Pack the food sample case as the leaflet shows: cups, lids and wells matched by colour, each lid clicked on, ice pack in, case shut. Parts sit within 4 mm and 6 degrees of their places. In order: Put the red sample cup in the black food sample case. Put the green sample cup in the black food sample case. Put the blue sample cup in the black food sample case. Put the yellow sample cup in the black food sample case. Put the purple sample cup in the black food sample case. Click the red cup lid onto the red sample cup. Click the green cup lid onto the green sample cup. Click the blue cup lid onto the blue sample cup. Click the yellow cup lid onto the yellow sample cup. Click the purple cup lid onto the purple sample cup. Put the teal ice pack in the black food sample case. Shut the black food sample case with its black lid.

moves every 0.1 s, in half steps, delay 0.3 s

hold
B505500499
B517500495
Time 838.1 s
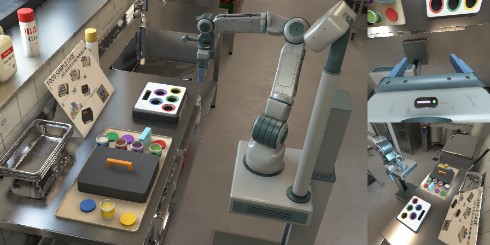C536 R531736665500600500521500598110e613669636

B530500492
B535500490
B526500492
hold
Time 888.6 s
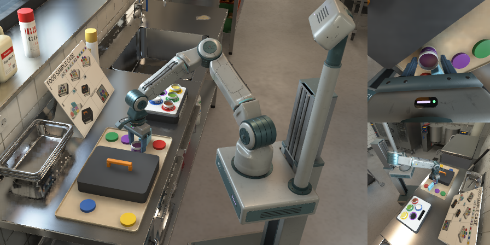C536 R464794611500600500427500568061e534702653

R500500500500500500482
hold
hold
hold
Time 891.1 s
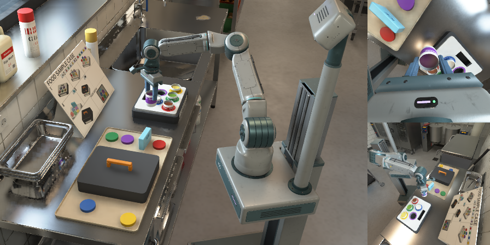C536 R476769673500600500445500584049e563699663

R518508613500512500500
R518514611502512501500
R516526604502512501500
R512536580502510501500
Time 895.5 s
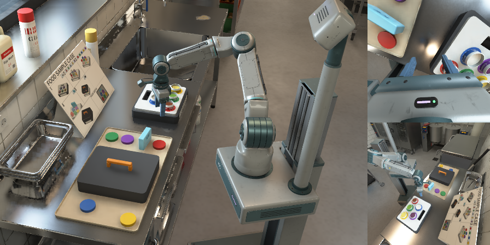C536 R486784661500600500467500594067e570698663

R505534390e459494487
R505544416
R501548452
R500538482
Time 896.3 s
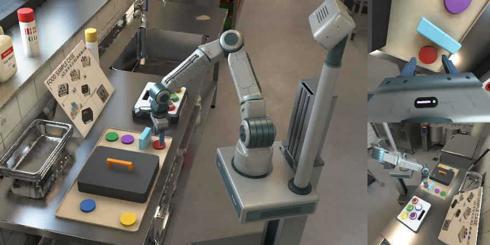C536 R486796627500600500470500595067e557694658

hold
R503516500
R503530500
R501538498
R500532500
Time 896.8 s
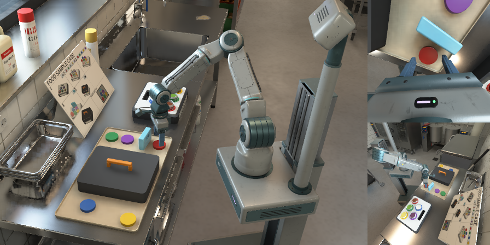C536 R486797627500600500470500595067e556695659

R500518500
R500506500
hold
hold
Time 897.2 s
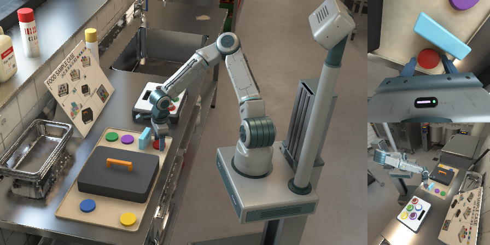C536 R486803627500600500469500595067e554698660

R500500500500502500460
R500500500500502500460
R500500500500500500460
R500500500500500500490
R501488506500500500490
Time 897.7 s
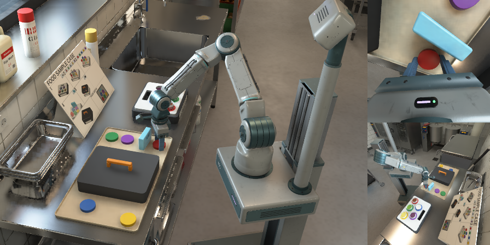C536 R486804627500600500470500595056e554698660

R502470517500500500490
R506454544
R510450573
R512452595
R514460605
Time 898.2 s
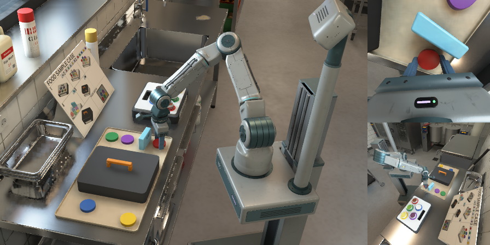C536 R486801628500600500470500595056e556697660

R513464610
R513466610
R513466610
R513468610
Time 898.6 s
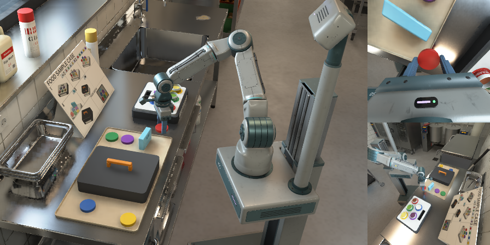C536 R489792645500600500470500595056e567695661

R513470607
R513476604
R510490586e510526513
R507508558
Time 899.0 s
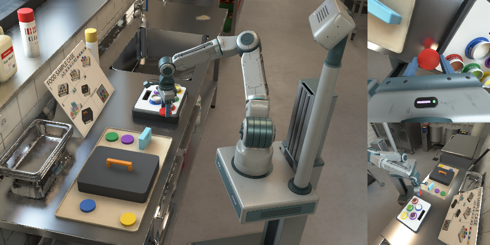C536 R492785667500600499470500595056e576697663

R503516528
hold
hold
hold
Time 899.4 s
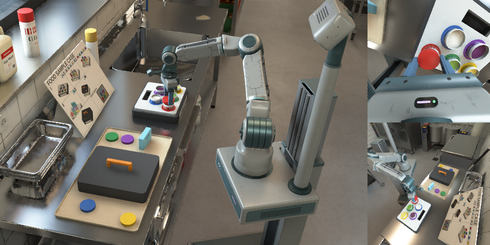C536 R495783685500600499470501595056e578703666

hold
hold
hold
hold
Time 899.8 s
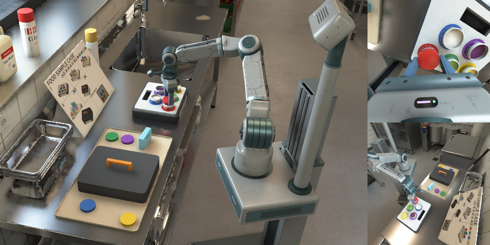C536 R495784686500600500470500595056e578703666

R503502500
R503504500
R503508500
R500510500
R500510500
R500508500
hold
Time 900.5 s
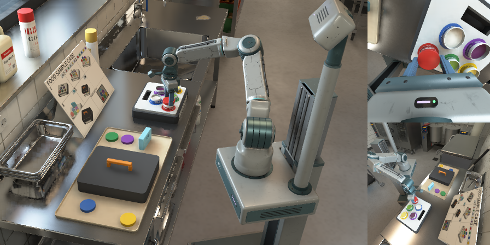C536 R495785686500600500470500595056e578703666

hold
hold
R500510500
R500520500
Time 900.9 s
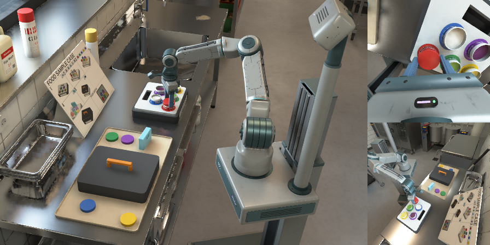C536 R495786686500600500470500595056e578704666

R500524500
R500522500
R500524500
R500520500
R502510501
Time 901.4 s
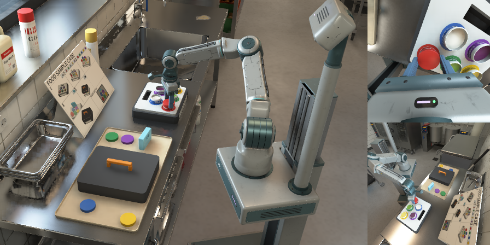C536 R495788686500600500470500595056e578704667

R500500500
R500498500
hold
hold
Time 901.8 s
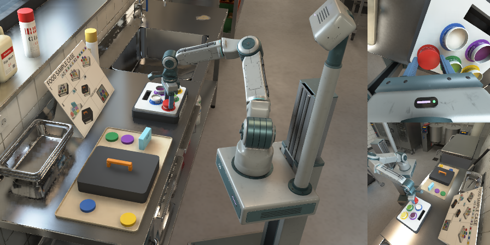C536 R495788686500600500470500595056e578704667

R500498500500500500511
hold
hold
R500500500
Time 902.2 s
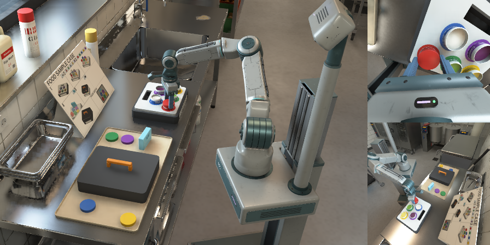C536 R495788686500600500470500595067e578704667

R498490499
R494468495
R477454481
R451456459
R426474442
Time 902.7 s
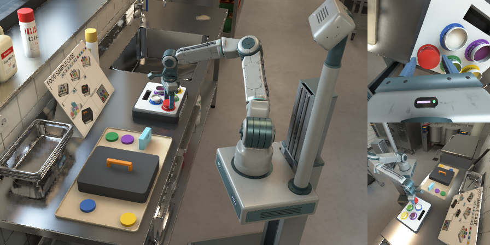C536 R495785685500600500470500595067e578703666

R417498434
R415514433
R417524434
R415526433
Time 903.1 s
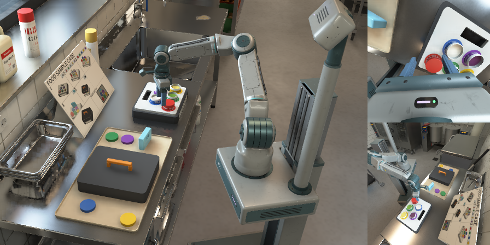C536 R482780676500600500470500595067e567700664

R415526433
R415524433
R417526434
R417526434
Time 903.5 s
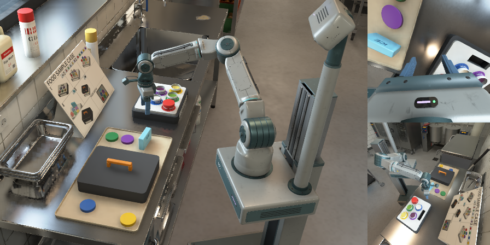C536 R467784664500600500470500595067e554703662

R417526434
R418524435
R422526438
R435526449
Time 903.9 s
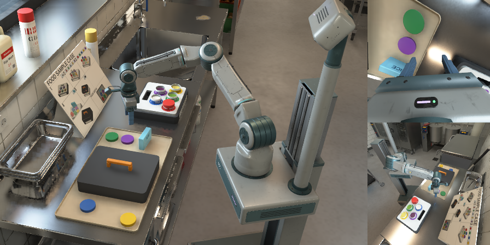C536 R448790650500600500470500595067e533710656

R456524466
R479516485
R494508495
hold
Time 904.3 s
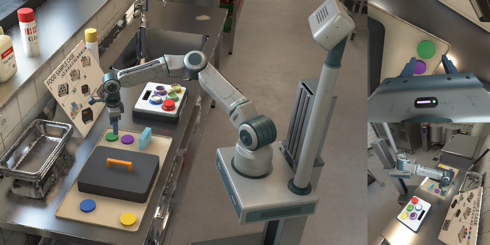C536 R434795640501600500470500595067e520716649

hold
hold
R500500500
hold
hold
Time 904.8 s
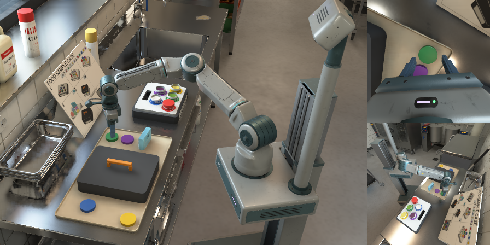C536 R433796639500600500470500595067e519717649

R501516498
R501534496
R501542496
R500534497
R500518500
hold
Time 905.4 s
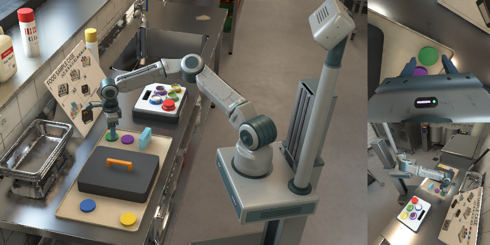C536 R434801639500600500470500595067e518719649

hold
R500500500500500500460
R500500500500500500460
R500500500500500500460
R500500500500500500490
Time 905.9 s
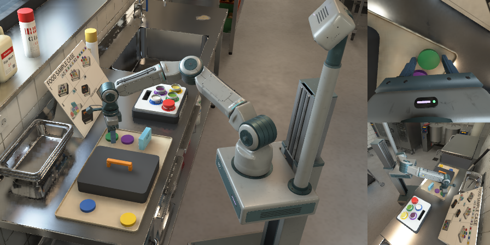C536 R434804639500600500470500595067e518721649

R502496501500500500490
R510480510500500500490
R522462523
R543452546
R562456564
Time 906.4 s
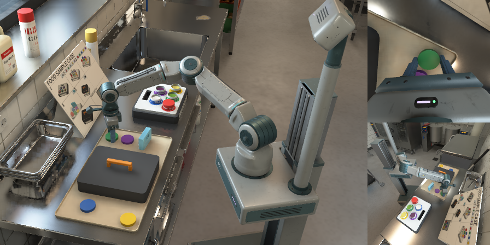C536 R434803639500600500470500595056e518720650

R574462577
R579470580
R578472582
R576474581
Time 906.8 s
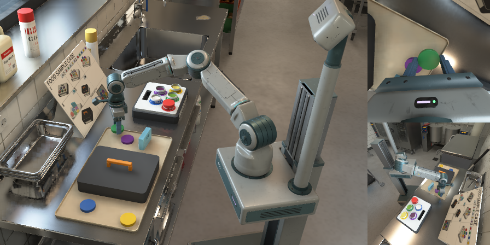C536 R441796647500600501470499595056e526714654

R576474581
R577476579
R578474582
R579476580
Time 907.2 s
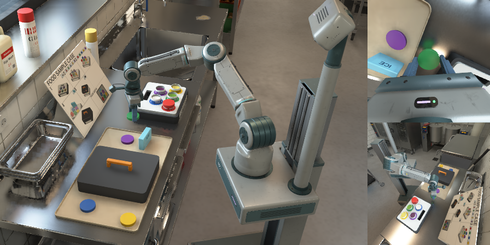C536 R459789665500600500470500595056e547708662

R579474580
R579474580
R578474582
R576478581
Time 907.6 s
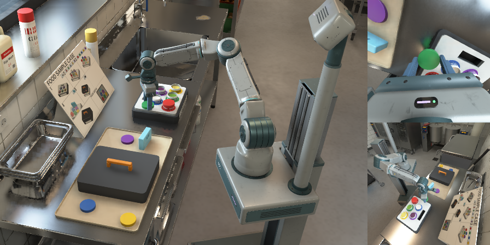C536 R475784680500600500470500595056e562705665

R573490578
R566504570
R546522548
R524530525
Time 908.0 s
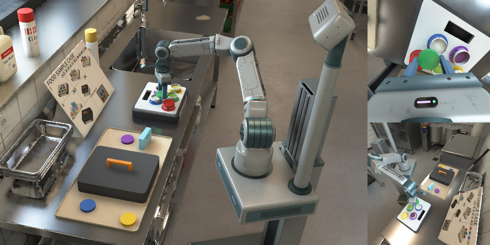C536 R491779696500600500470500595056e574705667

R506524508
R502510501
hold
hold
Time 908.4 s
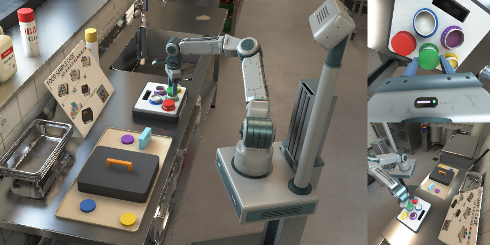C536 R499783705500600500470500595056e578708668

hold
hold
hold
R498502499
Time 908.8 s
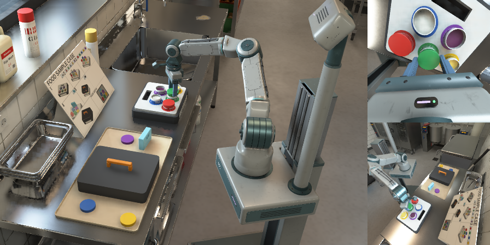C536 R499784705500600500470500595056e578707668

R498504499
R498508499
R498508499
R500510497
R501508498
R500506500
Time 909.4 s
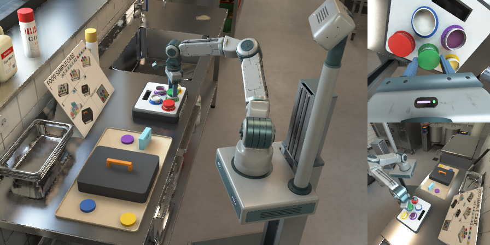C536 R499785705500600500470500595056e578708669

hold
hold
hold
R500510500
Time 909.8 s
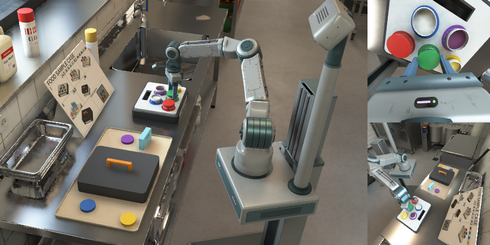C536 R499786704500600500470500595056e577709669

R500518500
R500522500
R500524500
hold
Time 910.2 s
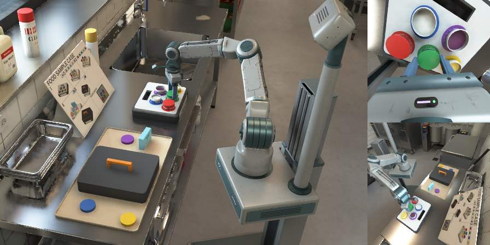C536 R499788704500600500470500595056e577709669

R500522500
R500510500
R500500500
R500498500
hold
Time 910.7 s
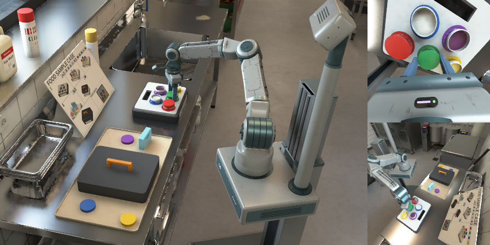C536 R499788704500600500470500595056e577709669

hold
R500498500500500500511
hold
hold
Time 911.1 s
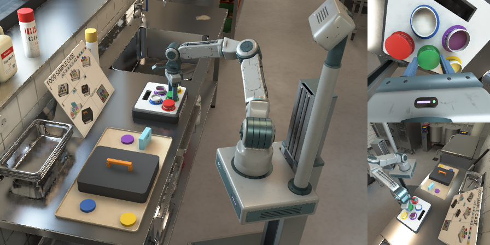C536 R499788704500600500470500595056e577709669

hold
R501486498
R500462497
R487448471
R469456428
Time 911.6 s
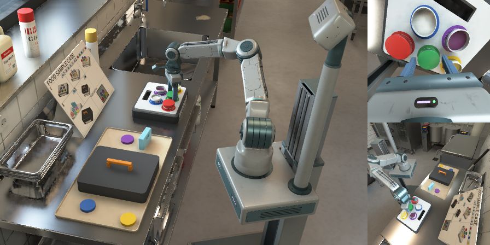C536 R499787704500600500470500595067e578709669

R454476389
R447490373e473470483
R448498371e464476484
R448500371e457478483
